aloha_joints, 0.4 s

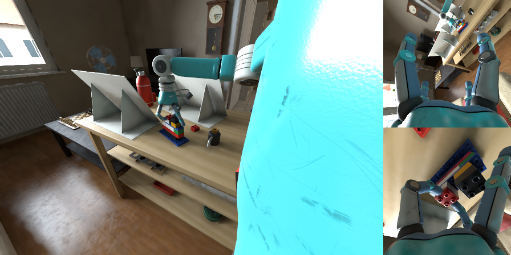R joints 30 57 -25 83 62 -92 -56, 463 -470 86, 1 0 -100, 31 95 0, 28, tips 0 -21 110, 96 0 109, 0 21 110, -98 0 107. L joints 26 48 17 101 -60 92 -150, 421 310 407, 13 -96 -26, -96 -7 -26, 126, tips 0 73 123, 73 0 123, 0 -73 123, -73 0 123. Torso joints 481. Base. Head -60 30. Camera 122 -78 339, 44 -75 -50, -86 -51 0
[0.458, 0.841, 0.305, 1.755, -1.044, 1.603, -2.616, 1.00, 0.000, 0.073, 0.123, 0.073, 0.000, 0.123, 0.000, -0.073, 0.123, -0.073, 0.000, 0.123, 0.519, 0.998, -0.441, 1.452, 1.088, -1.600, -0.980, 0.23, 0.000, -0.021, 0.110, 0.096, 0.000, 0.109, 0.000, 0.021, 0.110, -0.098, 0.000, 0.107, 0.481, 0.000, 0.000, 0.000, -1.041, 0.528]

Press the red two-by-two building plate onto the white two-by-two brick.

[0.458, 0.841, 0.304, 1.755, -1.044, 1.603, -2.616, 1.00, 0.000, 0.073, 0.123, 0.073, 0.000, 0.123, 0.000, -0.073, 0.123, -0.073, 0.000, 0.123, 0.519, 0.997, -0.443, 1.449, 1.087, -1.599, -0.980, 0.37, 0.000, -0.030, 0.111, 0.096, 0.000, 0.108, 0.000, 0.030, 0.111, -0.097, 0.000, 0.108, 0.481, 0.000, 0.000, 0.000, -1.040, 0.528]
